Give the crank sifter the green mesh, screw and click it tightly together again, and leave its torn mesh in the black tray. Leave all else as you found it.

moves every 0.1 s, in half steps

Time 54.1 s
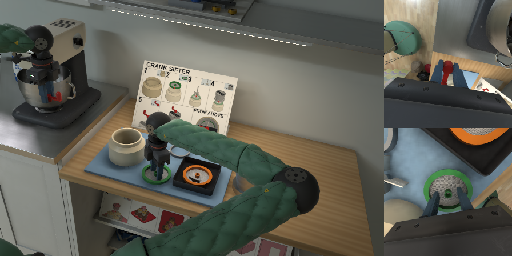C533 R486714489500600500549500413042e575643401 L387657512500600500529500596023e282590441

hold
R498496498502500500460
R498496498502500500460
R498496498500500500464
hold
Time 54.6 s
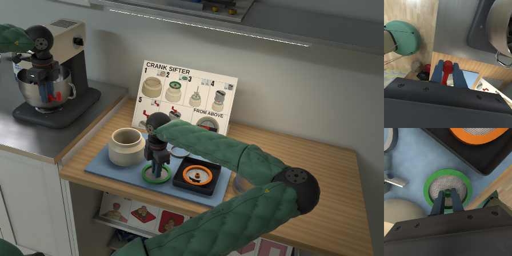C533 R486714489500600500549501413017e575643401 L387657512500600500529500596023e282590441

hold
hold
R498484498
R498460498e492480504
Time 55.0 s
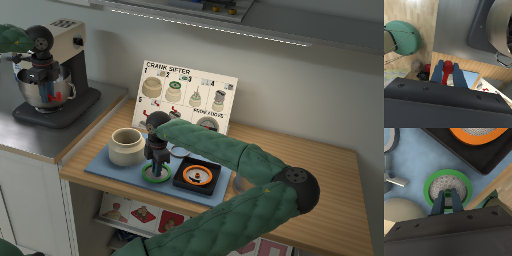C533 R486712489500600500549500413017e575643401 L387657512500600500529500596023e282590441

R498430498
R498404498
R490394504
R475398515e471454527
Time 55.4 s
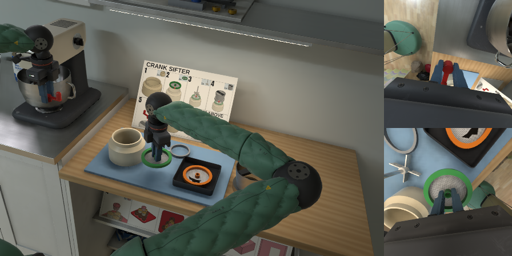C533 R484693490500600501549501413017e574637400 L387657512500600500529500596023e282590441

R455416532
R436440549
R423466559
R417484564e426466587
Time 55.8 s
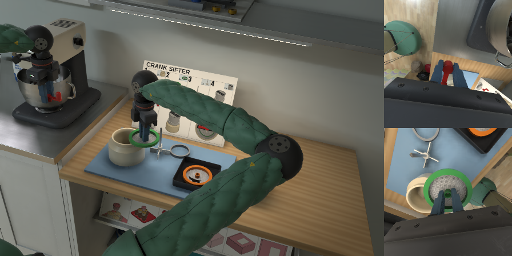C533 R470682502500600500549500413017e564627412 L387657513500600500529500596023e282590441

R421496562
R423502559
R438506547
R457510530
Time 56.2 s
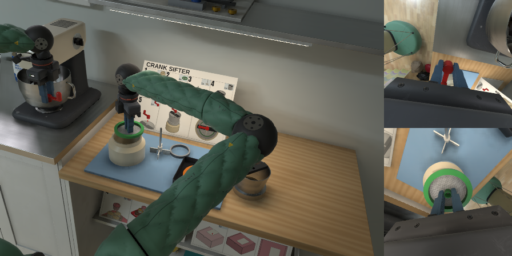C533 R456683514500600500549500413017e550622427 L387657512500600500529500596023e282590441

R479508513
R492502502
R498500498
hold
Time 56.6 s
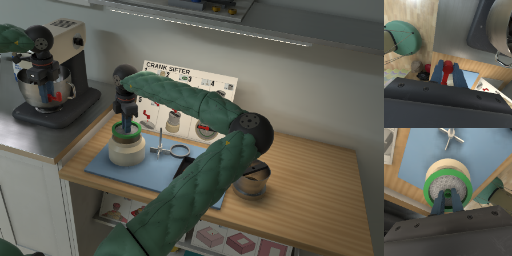C533 R455685515500600500549500413017e548623429 L387657512500600500529500596023e282589441

hold
hold
R500512498
R500524498e493510514
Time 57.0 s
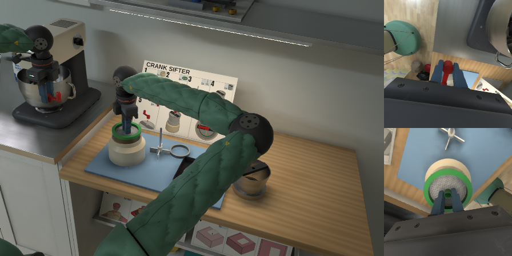C533 R455687515500600500549500413017e548623430 L387657512500600500529500596023e282590441

R498524498
R498516498500500498500
R498512496
R498506496
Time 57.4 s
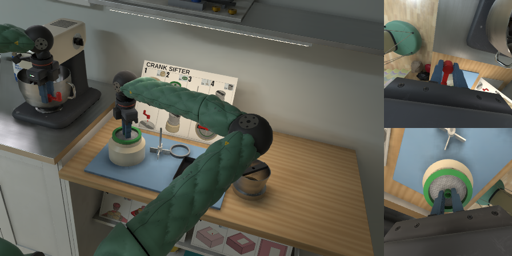C533 R455691515500600500549500413017e548624430 L387657512500600500529500596023e282589441

R498502498
hold
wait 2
R498500498500500500519
hold
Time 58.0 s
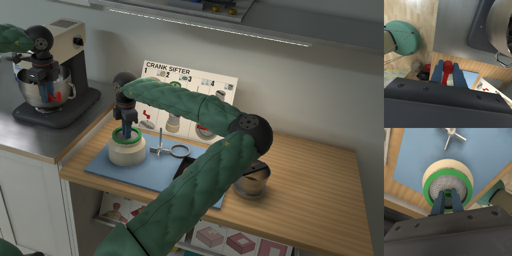C533 R455691515500600500549500413025e549625430 L387657512500600500529500596023e282589441

hold
hold
R500482498
R504462500
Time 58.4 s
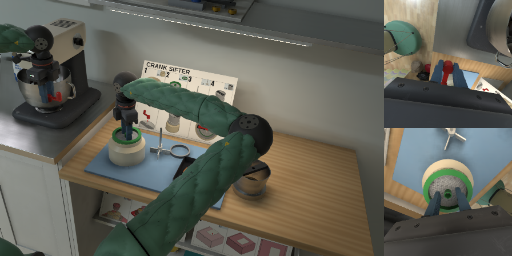C533 R455691515500600500549500413036e549624430 L387657512500600500529500596023e282589441

R522444503
R550440510e509492484
R575452515e519500479
R589472518e525514479
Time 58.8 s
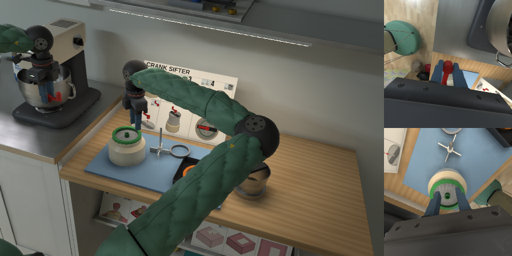C533 R465680517500600500549500413036e552622425 L387657512500600500529500596023e282589441

R591492520e525520483
R589504520e523524485
R569506517
R540508508
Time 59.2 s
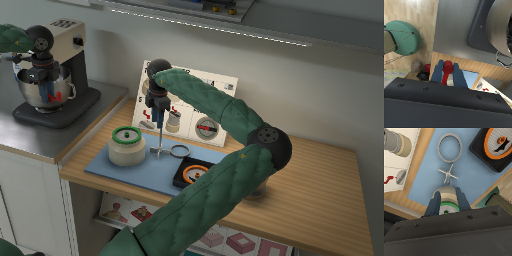C533 R484680522500600500549500413036e559626419 L387657512500600500529500596023e282590441

R518504503
R506502500
R500500498
hold
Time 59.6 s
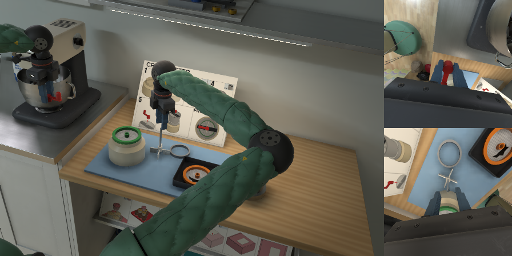C533 R487681522500600500549500413036e560628418 L387657512500600500529500596023e282590441

hold
hold
hold
R496510496
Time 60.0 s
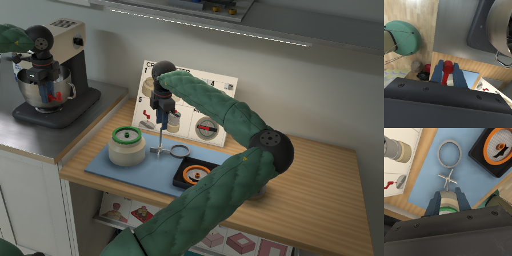C533 R487682522500600500549500413036e560628418 L387657512500600500529500596023e282590441

R496524496
R498536498
R498540498
R498532498e493512516
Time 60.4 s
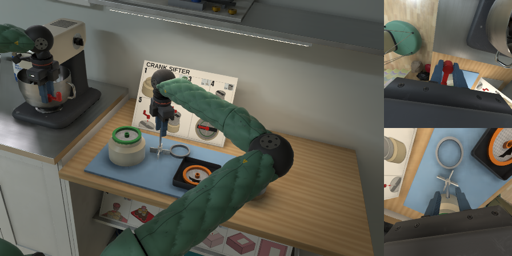C533 R487690522500600500549500413036e561631419 L387657512500600500529500596023e282590441

R498518498
hold
hold
R498496498
hold
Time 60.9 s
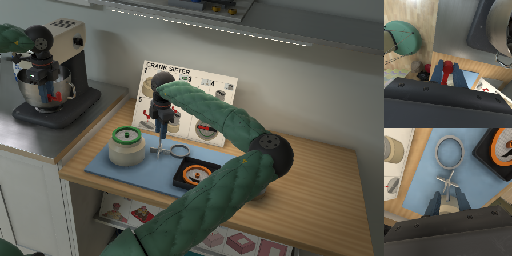C533 R486692522500600500549500413036e561631419 L387657512500600500529500596023e282590441

hold
hold
R498496496500500500464
hold
R498496498
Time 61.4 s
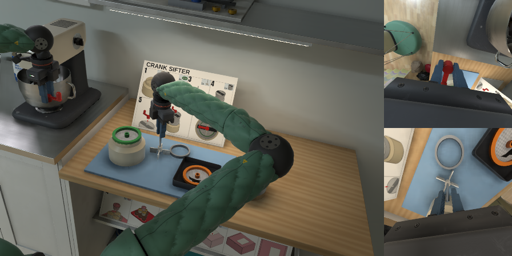C533 R486692522500600500549500413008e561631419 L387657512500600500529500596023e282590441

hold
hold
hold
R498484498
R498464498
